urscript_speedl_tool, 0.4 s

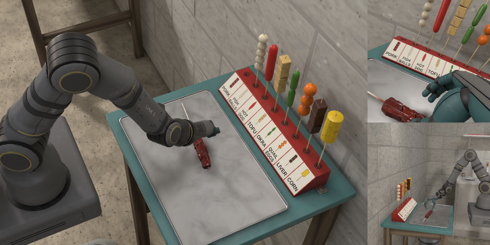R 40 1037 830, -6 91 40, 96 -6 28, 37, tips 13 14 104, 20 64 106, 5 65 105. Base. Camera 1099, 0 77 64, 100 0 0

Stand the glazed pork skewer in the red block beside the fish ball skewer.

speedl(in_tool([-0.018, 0.001, 0.026, 0.01, 0.00, -0.02]), a=5)
rq_move(139)
set_thumb([0.000, 0.000, 0.000])
set_index([0.000, 0.000, 0.000])
set_middle([0.000, 0.000, 0.000])
set_base([0.000, 0.000, 0.000])
